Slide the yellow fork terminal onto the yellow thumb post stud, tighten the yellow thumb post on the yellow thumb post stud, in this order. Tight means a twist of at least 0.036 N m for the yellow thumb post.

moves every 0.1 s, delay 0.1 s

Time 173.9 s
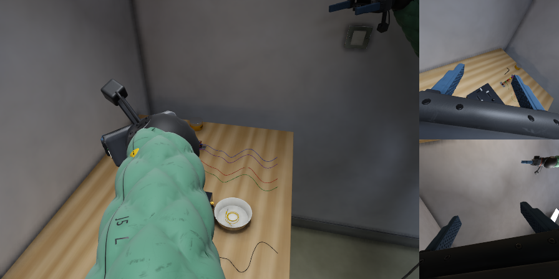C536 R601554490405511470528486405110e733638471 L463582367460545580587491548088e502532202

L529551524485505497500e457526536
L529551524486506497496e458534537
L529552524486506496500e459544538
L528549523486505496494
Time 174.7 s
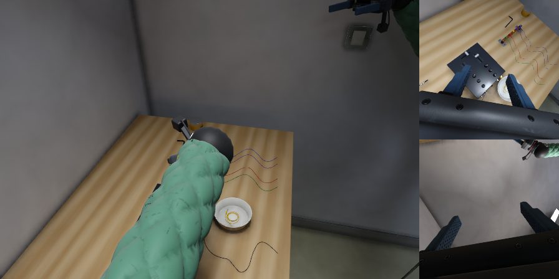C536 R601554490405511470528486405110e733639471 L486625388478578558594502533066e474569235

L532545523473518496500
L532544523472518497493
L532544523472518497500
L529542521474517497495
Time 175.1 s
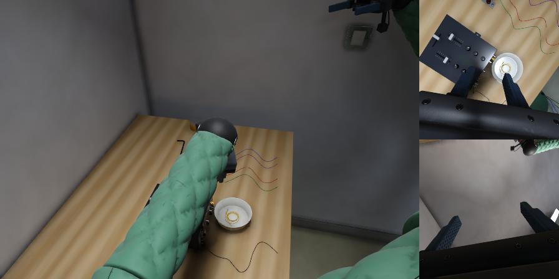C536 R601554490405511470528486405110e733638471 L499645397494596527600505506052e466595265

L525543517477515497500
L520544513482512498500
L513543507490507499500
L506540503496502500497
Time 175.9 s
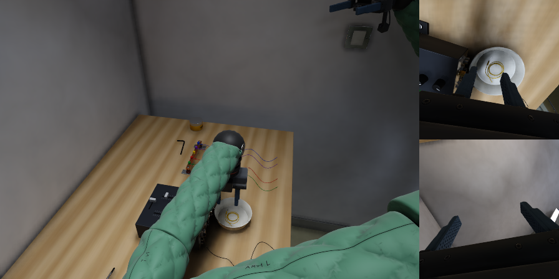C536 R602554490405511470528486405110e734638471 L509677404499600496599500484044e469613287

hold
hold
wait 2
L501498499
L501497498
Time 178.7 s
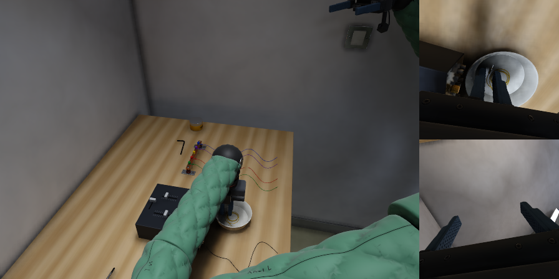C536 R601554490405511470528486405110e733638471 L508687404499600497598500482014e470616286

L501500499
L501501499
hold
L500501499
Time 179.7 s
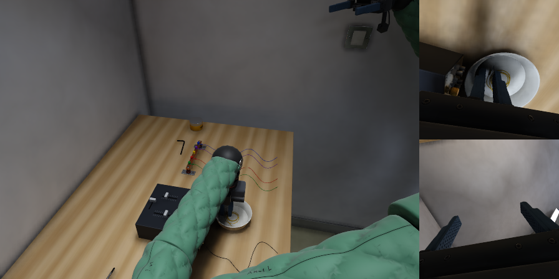C536 R601554490405511470528486405110e733638471 L508687404499600497598500482014e470616286

hold
L501499500500500500486
hold
hold
L500499499
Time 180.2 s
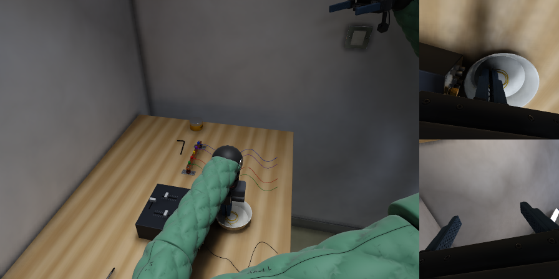C536 R601554490405511470528486405110e733638471 L508687404500600497598500482003e470616286

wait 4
L501500499
hold
hold
R493508494500497500496 L500491499
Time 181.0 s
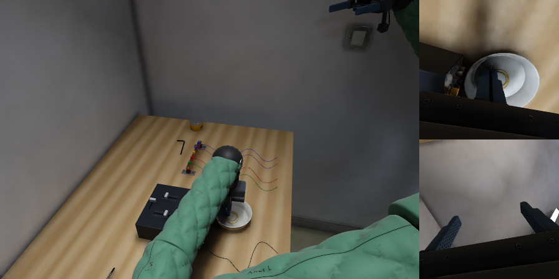C536 R601554490405511470528486405110e733638471 L508687404499600497598500482003e470616286

R484518488501493501487 L501480500
R475529481501489501500 L502463501
R470535477502486501491 L505451503
R468538476502485501500 L512447507501500500500
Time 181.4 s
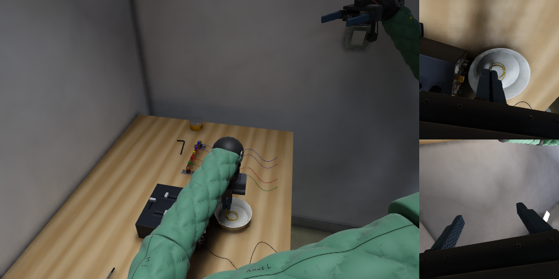C536 R592565484410511457542488410089e724645469 L509674404499600497598500482003e468612287

R468539476502485502492 L520448512
R468539476502485501500 L526451515501501500500
R469539476502485501492e460519489 L528454516502501499500
R469539476502485501500 L525460516502501499500
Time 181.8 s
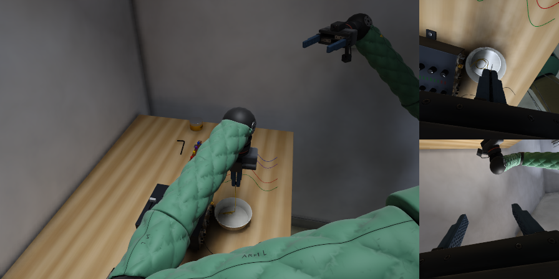C536 R577582474422510439561491421073e710654465 L518654410500600500598500481003e466609296

R469539476501485501492 L522467513501501500500
R469538477502485501500 L517474509501501500500
R469540477502485501492 L513480507e497492518
R469539477502486501500 L507489503e497492511
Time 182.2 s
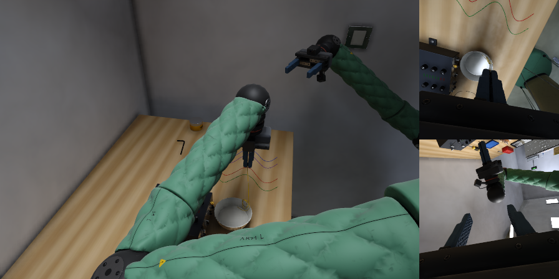C536 R564599465437510423576494436057e695659461 L525643414500600501598500480003e466608304

R469539477502485501492
R469539477502485501500 L502499499
R469539478502485501492
R470539479502486501500
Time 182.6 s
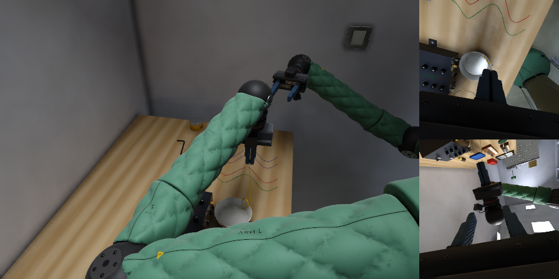C536 R550616456455511412589496454041e680662457 L526642415500600501598500480003e465606305

R471538479502486501490 L502498500
R472538476503484501500e454497490
R473535472503484502493e454496489
R475530464502489501500
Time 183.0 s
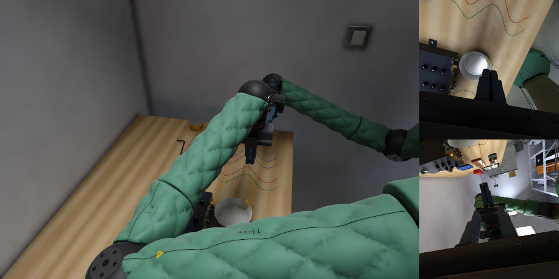C536 R537632446475513404597500475024e663661453 L526642415500600501598500480003e465606306

R479524458501495500494
R487515458
R492508460
R496503470
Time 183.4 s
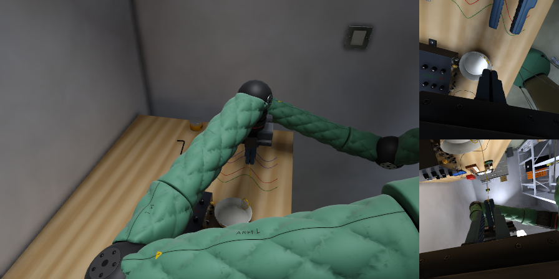C536 R529640430480514403598500480018e658665447 L526642415500600501598500480003e465606306

R497502477
R499500488
R500499496500500500497
hold
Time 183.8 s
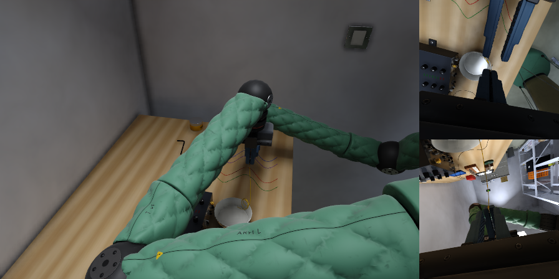C536 R528641423480514403598500479018e657667444 L526642415500600501598500480003e465606306

hold
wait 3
R502498500
R503497500 L502498500
hold
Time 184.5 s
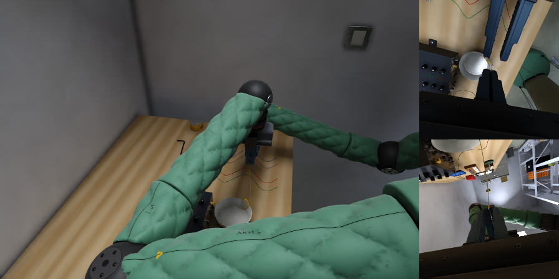C536 R528641423480514403598500479015e657667444 L526642415500600501598500480003e465606306

hold
hold
R501500494500499501500
R500501490
R499501488 L502499500
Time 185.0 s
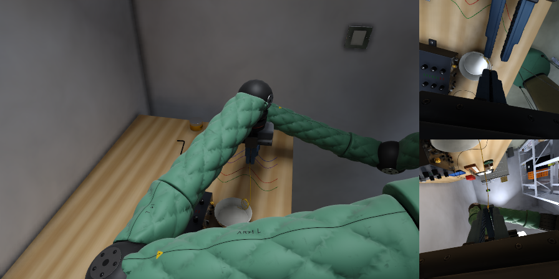C536 R528641422480514403598500480015e657667443 L526642415500600501598500480003e465606306

R499501491
R500501493
R501500495
hold
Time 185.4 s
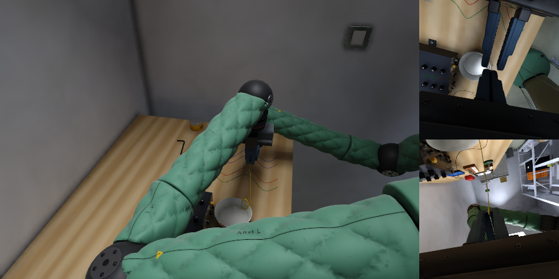C536 R527642419480514403598500480015e656668442 L526642415500600501598500480003e466607306

hold
R501499500500500500485 L501498500
hold
hold
hold
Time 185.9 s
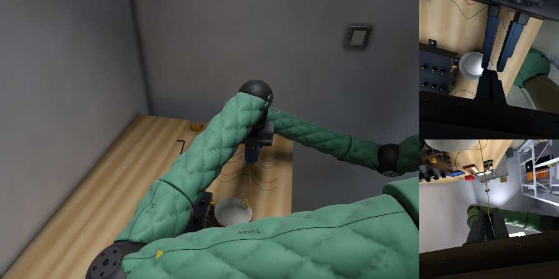C536 R527642418480514403598500480001e656668442 L526642415500600501598500480003e466606306

hold
hold
L501498500500500500513
hold
hold
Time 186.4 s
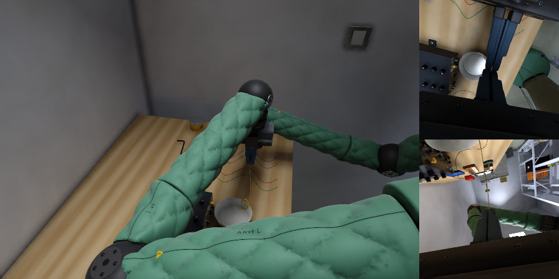C536 R527642418480514403598500480000e656668442 L526642415500600501598500480010e466606306

L502499499
L502499498506500499500
L501500496517500497500
R501498499501500504500 L501499495525500496500
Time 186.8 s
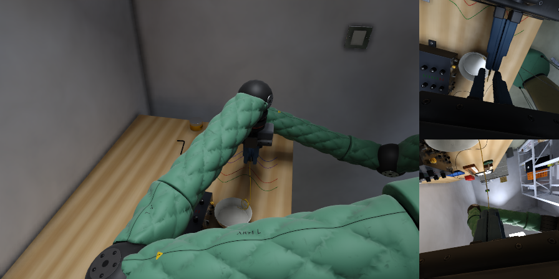C536 R527642419481514403598500480000e656668442 L526642415502600507598500480016e465606299

R501498498502499511500 L501498496528500495500
R501498499503497519500 L501499500529499495500
R501499501505496526500e490503490 L501500502529499495500
R501499502506496531500 L502500502527500495500
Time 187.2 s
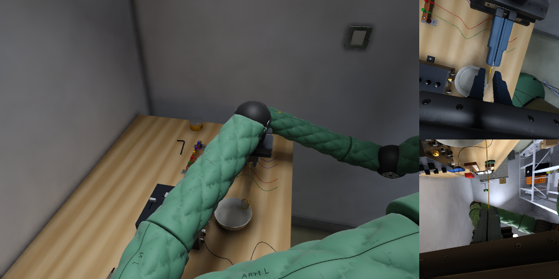C536 R527642418480514403597520483000e655669440 L526642414509589545598500481016e467604274

R500499501506495535500 L502500501524501496500
R500498500507495537500 L502500501519500497500
R500499499507494538500 L502500502514500497500
R501498499507494538500 L502499502509500498500
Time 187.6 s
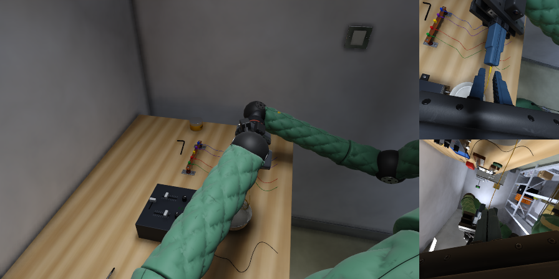C536 R527642418480514403575566494000e653671435 L526643415514571569598500481016e470602260

R501498500507495537500 L502499501
R501498500507495537500
R500498500506495534500 L502498501
R500497500505496529500e489501491 L502498501
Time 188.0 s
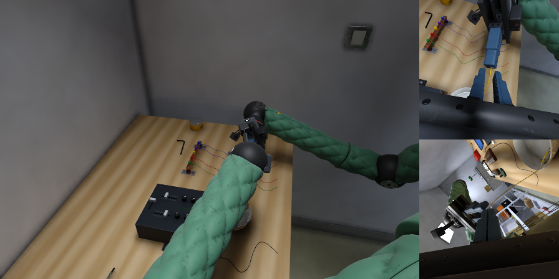C536 R526642418480514403531595507000e651673432 L526643415515567573598500480016e470602259

R501498499504497523500 L502499502
R502498499503498514500
R502498500502499506500
L502498500
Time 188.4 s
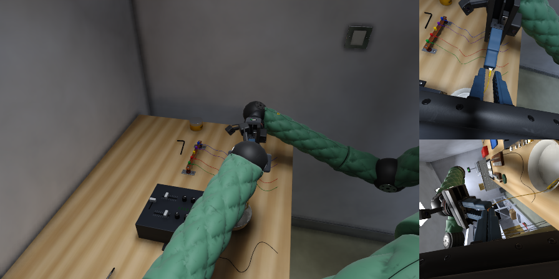C536 R526642418480514403503599514000e650673430 L526643416515567573598500480016e470603260

hold
hold
L502498499
L502499498500500500484
hold
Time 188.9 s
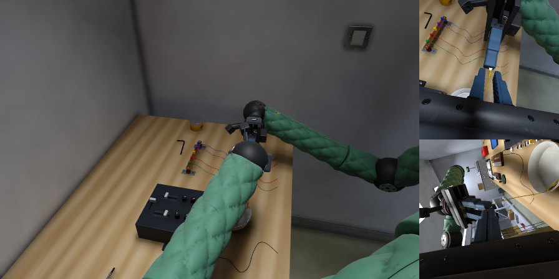C536 R526642418480514403503599514000e650673430 L526643416515567573598500480016e470603259

hold
L502498500
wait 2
R501499500500500501514
hold
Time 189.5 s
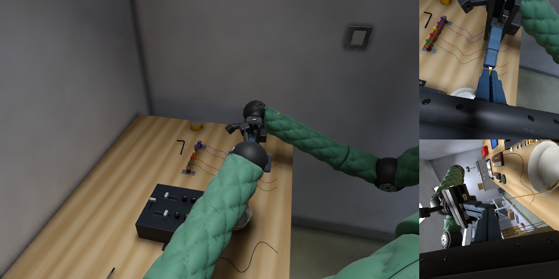C536 R526642419480514403503599514000e650673430 L526643415515567573598500480002e470603259

R501498499500500500500
hold
R502498504500500500496
R504497512
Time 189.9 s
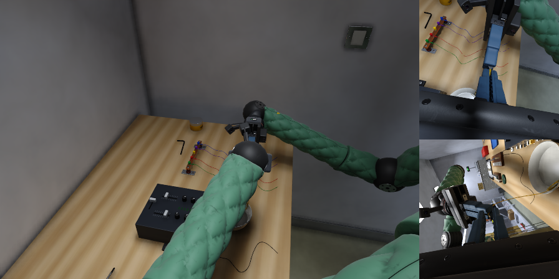C536 R526642418480514403503599514014e650673430 L526643415515567573598500480002e470603259

R509494524500500500512
R516491536
R523488542500500500511 L500499503500498500500
R528486542e516486530 L496499508499495500500
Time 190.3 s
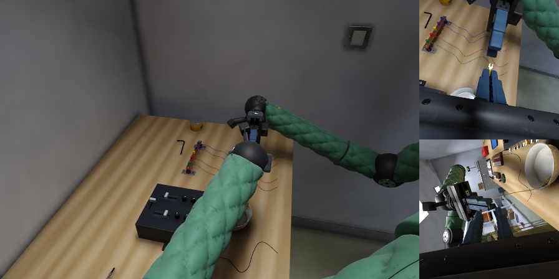C536 R530639430480514403503599514029e653670437 L526643416515567573598500481002e470603260

R531486541500500500505e522483536 L490499516499488500500
R531486541e520484532 L482500527498481499500
R528487538500500500504 L477501534498476499500
R524488532 L474500536498474499500
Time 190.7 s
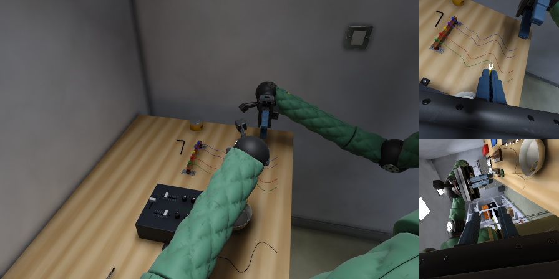C536 R543634447480514403503599514038e664665449 L521643424501568573600498501002e472614271

R519490525 L475500535498474500500
R516492519 L475500534498474500500
R511494511 L475500534498473499500
R506496505 L475499534498473499500e514531560
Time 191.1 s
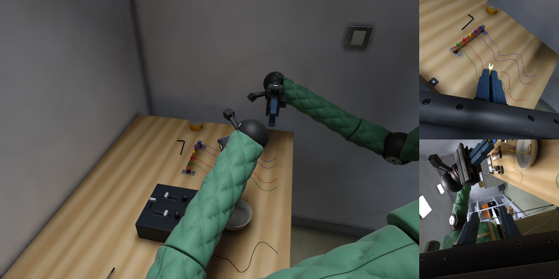C536 R550631457480514403503599514038e667663453 L510644439476571567593497536002e475627291

R502498501500499500503 L476499534498473499500
L476500534497473499500
L476500533497474500500
L477500532498474500500
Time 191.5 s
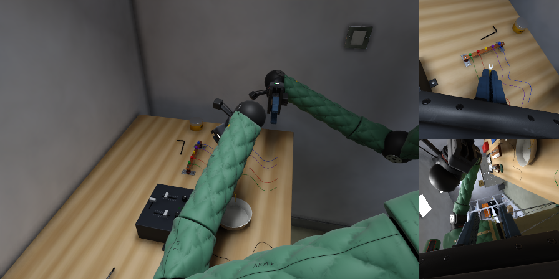C536 R551631458480514403503599514041e667662454 L499645454456574551573497568002e481636315

L478501531498473499500
L481503528498474499500
L484509525497476500500
R502499499 L487516522498478500500
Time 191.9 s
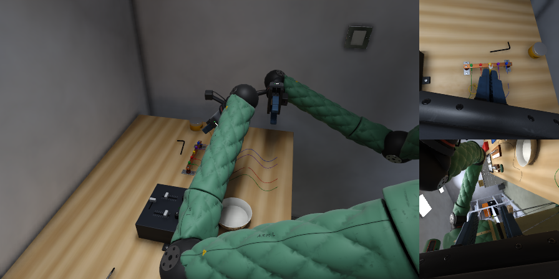C536 R551631458481514403503599514041e667662453 L490647467442576529543498590002e489639336

L491528518499484500500
L497543512e520517517
L502549506500498500500
R501498499 L504546501
